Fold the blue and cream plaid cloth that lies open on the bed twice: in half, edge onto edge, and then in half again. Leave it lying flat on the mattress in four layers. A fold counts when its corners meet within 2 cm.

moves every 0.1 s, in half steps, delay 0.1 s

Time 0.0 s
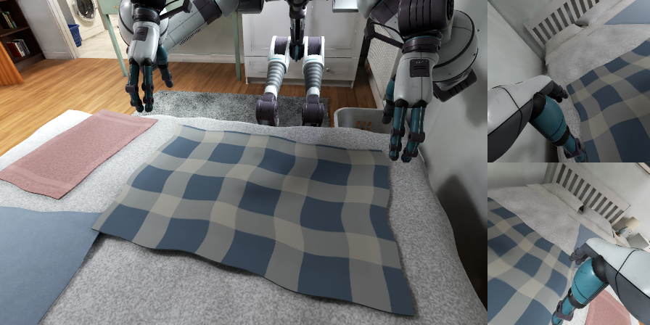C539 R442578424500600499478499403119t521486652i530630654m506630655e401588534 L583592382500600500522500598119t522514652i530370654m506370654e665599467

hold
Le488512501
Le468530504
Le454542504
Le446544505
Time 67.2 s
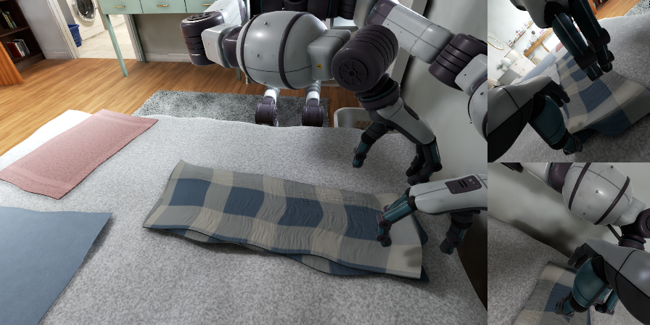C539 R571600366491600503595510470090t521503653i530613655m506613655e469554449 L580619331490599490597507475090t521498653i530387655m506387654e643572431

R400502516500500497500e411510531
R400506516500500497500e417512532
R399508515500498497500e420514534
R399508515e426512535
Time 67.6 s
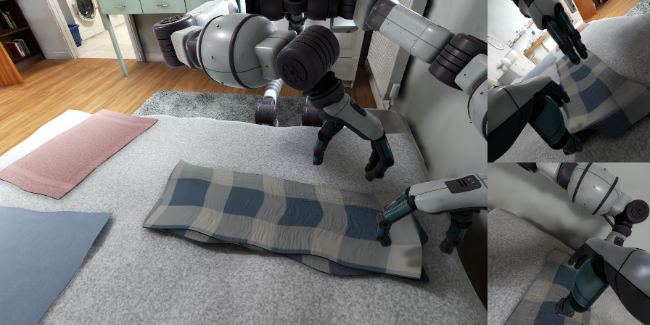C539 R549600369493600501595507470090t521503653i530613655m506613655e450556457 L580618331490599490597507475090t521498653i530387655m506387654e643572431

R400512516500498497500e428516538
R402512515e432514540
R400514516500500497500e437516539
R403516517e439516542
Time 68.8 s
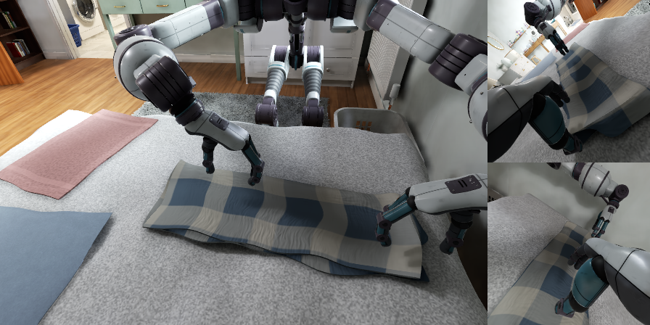C539 R486612379499600500596501472090t521503653i530613655m506613655e413567485 L580618331490599490597507475090t521498653i530387655m506387654e643572431

R420532516e472512536
R432532513500498500500e479512528
R446530510
R454526509500500500500
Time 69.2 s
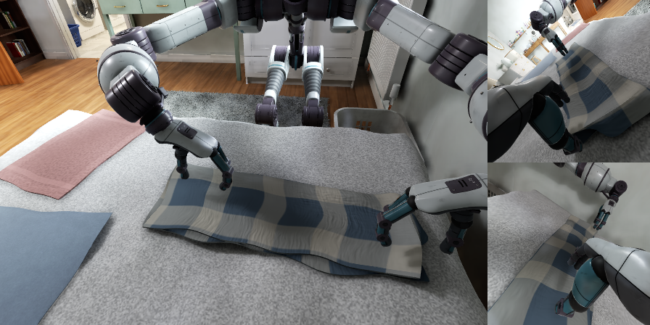C539 R470619382500600500596500473090t521503653i530613655m506613655e408570492 L580618331490599490597507475090t521498653i530387655m506387654e643573431

R468520506
R479516505
R490508503
hold
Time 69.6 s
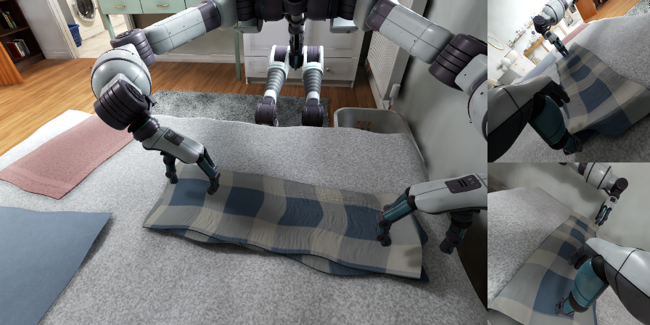C539 R463623384500600500596500473090t521503653i530613655m506613655e406571494 L580618331490599490597507475090t521498653i530387655m506387654e643573431

hold
R500500500
R499504498
R499522498
R499542496
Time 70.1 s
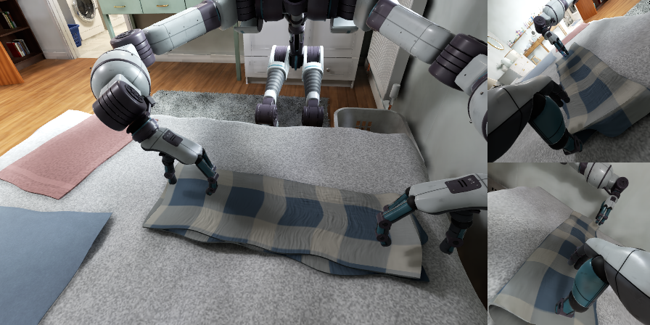C539 R463624384500600500596500473090t521503653i530613655m506613655e407572494 L580618331490599490597507475090t521498653i530387655m506387654e643573431

R500548497
R500540500
R500524500
hold
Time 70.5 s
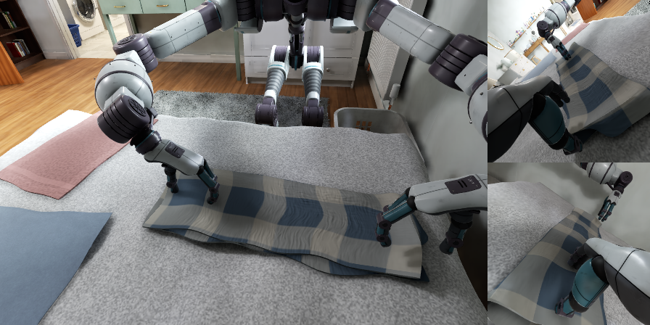C539 R463631383500600500596500473091t521502653i530613655m506613654e407576494 L580618332490599490597507475090t521498653i530387655m506387654e643572431

R500516500
R498514501
R495512506t500501500
R489512513
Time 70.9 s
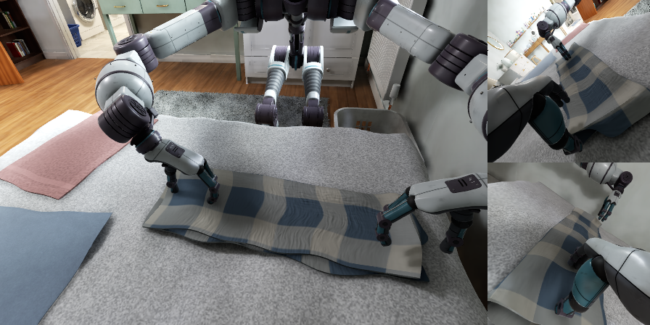C539 R463631383500600499596500473091t521502653i529613655m506613654e407576494 L580618332490599490597507475090t521498653i530387655m506387654e643573431

R481512521i501500500
R474512529i501499500m501499500
R467510532t502499500
R463510534m501498500
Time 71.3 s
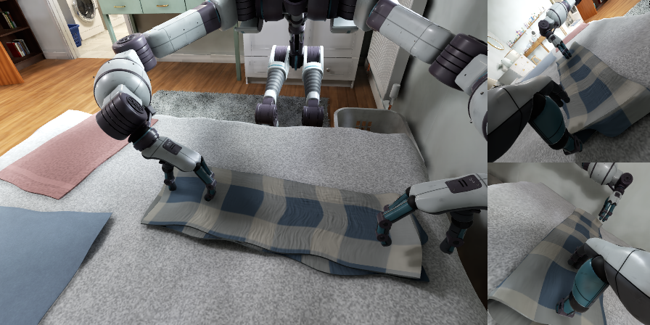C539 R459631388500600499596500473090t520504653i530615654m506615654e403576500 L580618332490599490597507475090t521498653i530387655m506387654e643573431

R457512536i501498500
R456510535t502498500m500498500
R455510533i500497500
R457512532t502497500m500498500
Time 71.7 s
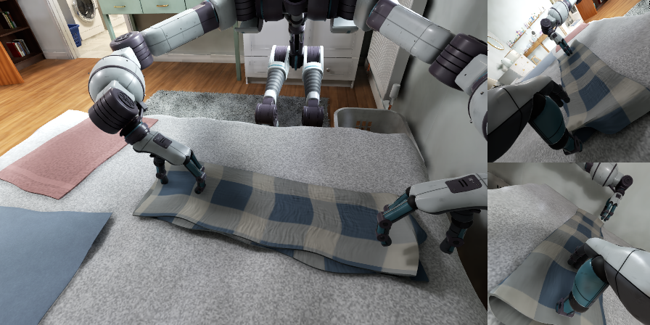C539 R451631394500600499596500473090t521504653i530614654m506614654e399576507 L580618332490599490597507475090t521498653i530387655m506387654e643573431

R457510529m500497500
R459510528t502496501i500497501
R463510524
R468510521t501497500m500498501
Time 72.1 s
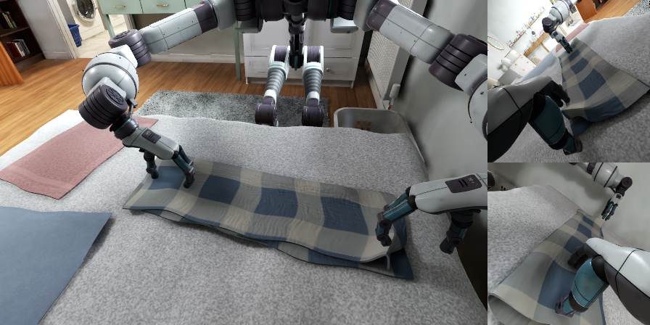C539 R443631400500600499596500473090t522503654i530613655m506613654e395576513 L580618332490599490597507475090t521498653i530387655m506387654e643573431

R473512515i500498500
R478512511t500503500i500496500m500498500
R486512508t500509500i500493500m500496499
Rt500512500i500491500m500495499
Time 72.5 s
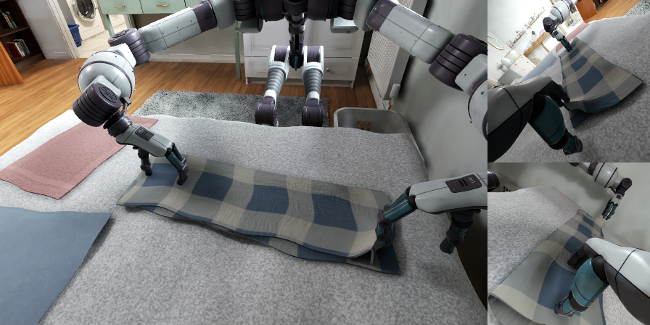C539 R439631403500600499596500473088t522504654i530612655m506613654e394575516 L580618332490599490597507475090t521498653i530387655m506387654e643573431

Rt500508500i500493500
Rt500505500m500496500
Rt500503500i500495500m500496501
Rt500501500i500496500
hold
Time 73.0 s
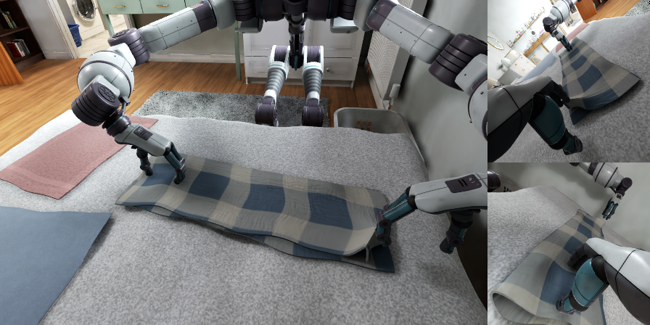C539 R438631403500600499596500473080t521508653i530608654m506608654e394575516 L580618332490599490597507475090t521498653i530387655m506387654e643573431

hold
Rt500501500 L480506500508500504500
L460510502513502508500
R496512501t501500500i500498500 L438516506513502511500
L430516509508500514500
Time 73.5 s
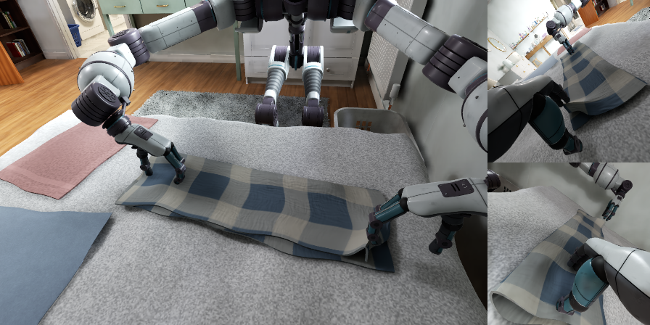C539 R438631403500600499596500473079t521508653i530608654m506607654e394575516 L572620333485599497596514475090t521498653i530387655m506387654e636574429

L424516511505500516500e474522499
L424512511503500515500
R498512501 L434508511
L443508510
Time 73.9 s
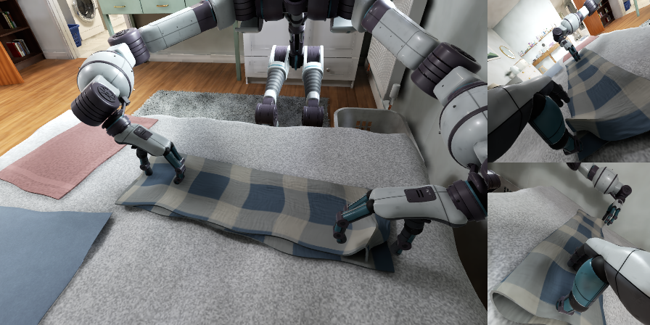C539 R438631403500600499596500473079t521508653i530608654m506607655e394575516 L556622335476597500594524475090t521498653i530387655m506387654e630578428

R498510501 L452504508
L457500509
L462498508
L463500507
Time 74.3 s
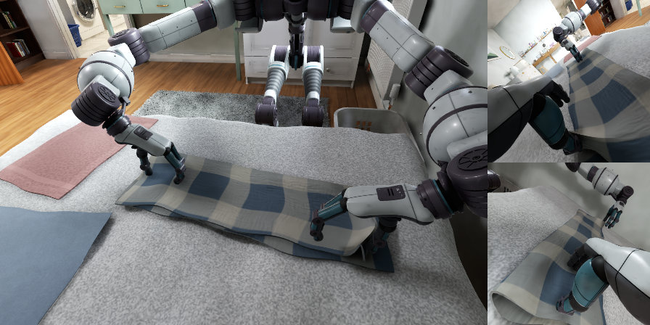C539 R438631403500600499596500473079t521508653i530608654m506607654e394575516 L547622337476597500594523475090t521498653i530387655m506387654e627580428

L466500505e492496499
L474498505
L482490503
L487484502
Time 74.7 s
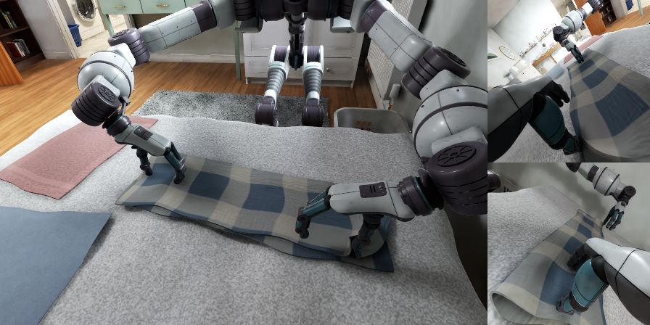C539 R438631403500600499596500473079t521508653i530608654m506607654e394575516 L541621339476597500594523475090t521498653i530387655m506387654e626579428

L496474501
L503466500
L522466499499500498500
L540474498498500494500
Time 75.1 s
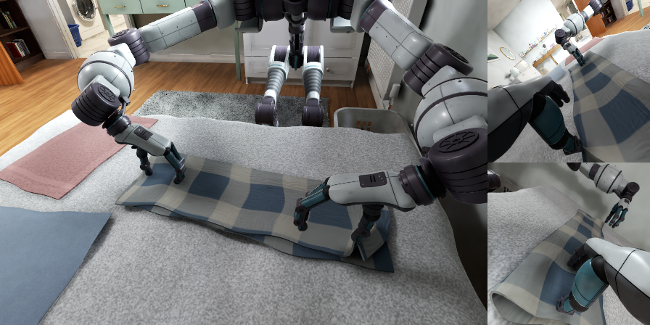C539 R438631403500600499596500473079t521508653i530608654m506607654e394575516 L542614339476597499594523475090t521498653i530387655m506387654e628577427

L564488493497500490500
L578502492498500487500e539480506
L584514493498500487500
L577520493498500487500
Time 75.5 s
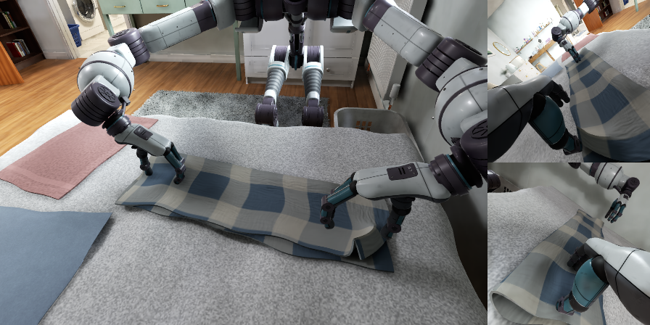C539 R438631403500600499596500473079t521508653i530608654m506607655e394575516 L558614338484599497596514475090t521498653i530387655m506387654e636573429

R496512501 L556524496498500487500
L535522497497500490500
L514512499
L504506499500500497500
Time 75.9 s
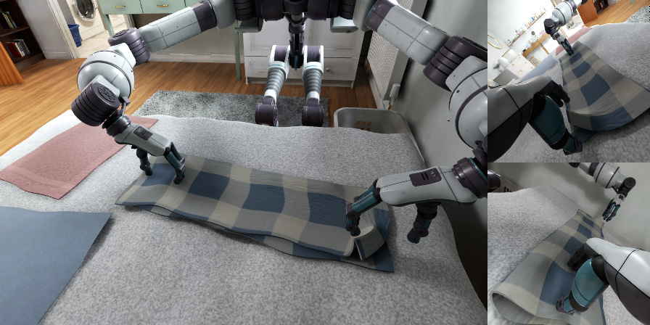C539 R438631403500600499596500473079t521508653i530608654m506607655e394575516 L567618337491599495596507475090t521498653i530387655m506387654e640574430

hold
hold
L496498491500494497500
L495496484499488496500
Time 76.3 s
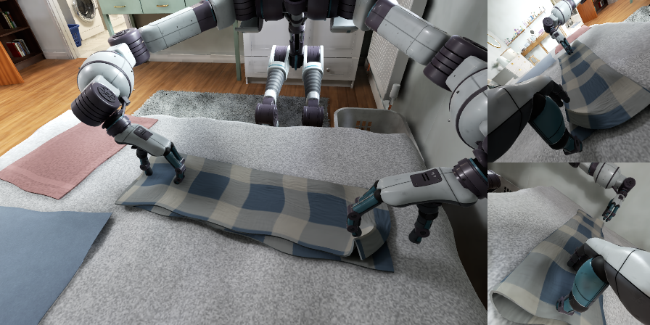C539 R438631403500600499596500473079t521508653i530608654m506607655e394575516 L567618336492600495597506476090t521498653i530387655m506387654e639573430

L493496483500482493500
L494500485501478492500
L492502486500474490500e513488501
L495502486499470488500
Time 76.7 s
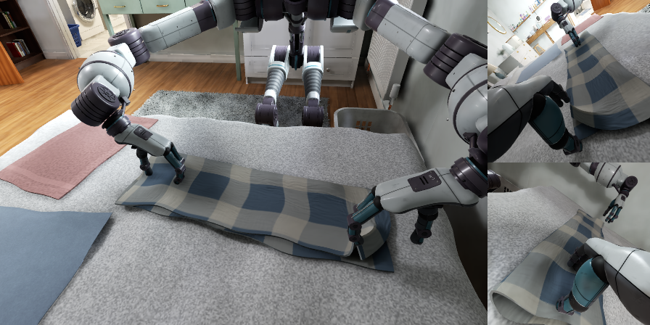C539 R438631403500600499596500473079t521508653i530608654m506607655e394575516 L566617333499600495600500492090t521498653i530387655m506387654e639571429

L496504488499468488500
L495506489499468488500
L493510490499470488500
L495510489500472490500
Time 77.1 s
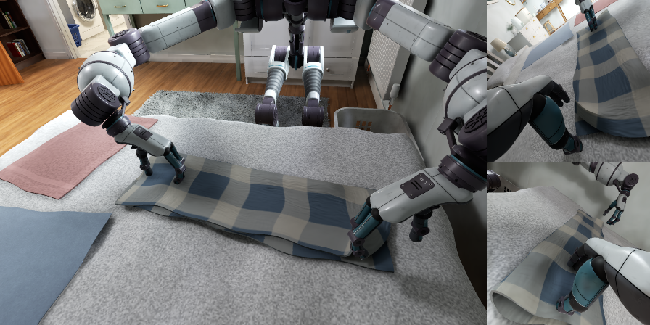C539 R438631403500600499596500473079t521508653i530608654m506607655e394576516 L566618331510599496598491516090t521498653i530387655m506387654e642570430

L497516490500476490500
L496522491500482493500
L497532492499490496500
L498538494
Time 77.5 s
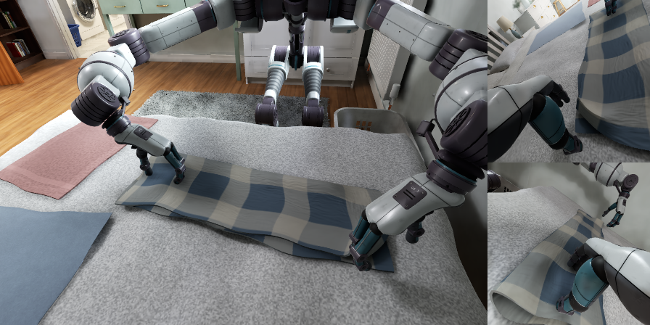C539 R438631403500600499596500473079t521508653i530608654m506607655e394576516 L566622329516599498595486529090t521498653i530387655m506387654e641570430

L499534498
L498522501
L500510500e504498502
L499504498
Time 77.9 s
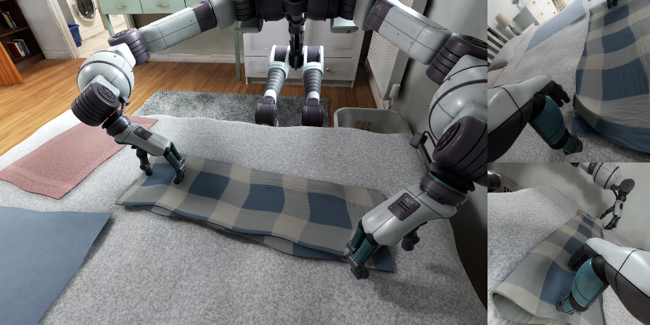C539 R438631403500600499596500473079t521508653i530608654m506607655e394576516 L566627329516599498595486529090t521498653i530387655m506387654e641572430

hold
hold
hold
hold
L505504506
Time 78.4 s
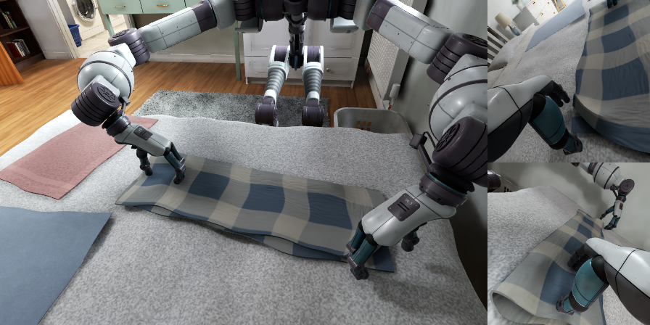C539 R438631403500600499596500473079t521508653i530608654m506607655e394575516 L566627329516599498595486529090t521498653i530387655m506387654e641572430

L511508514498498501500
R498510501 L513508518
L512504516
L510502510
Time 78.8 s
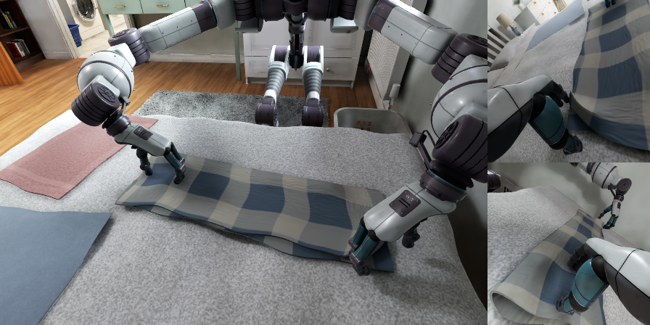C539 R438631403500600499596500473079t521508653i530608654m506607655e394575516 L568628332515599497594486530090t521498653i530387655m506387654e646573432

L516504505
L520504500
L522502499
L525502497
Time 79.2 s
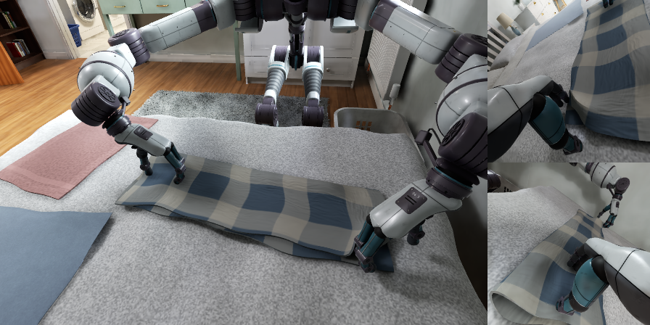C539 R438631403500600499596500473079t521508653i530608654m506607655e394575516 L572628333515599497594486530090t521498653i530387655m506387654e649573433

L528502497
L528500494
L527498493
L528498491e508492501
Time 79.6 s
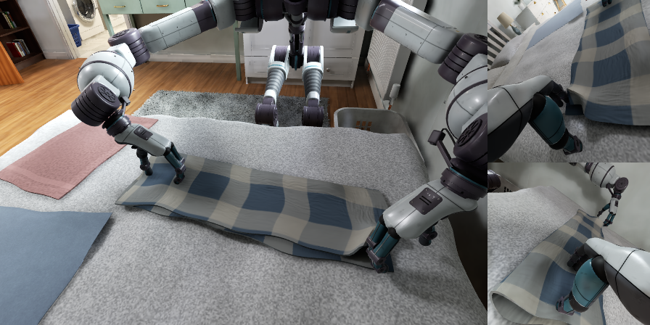C539 R438631403500600499596500473079t521508653i530608654m506607655e394575516 L578628332515599497594486530090t521498653i530387655m506387654e652573434

L530500490e508490501
L529498489
L526498488
L527492485
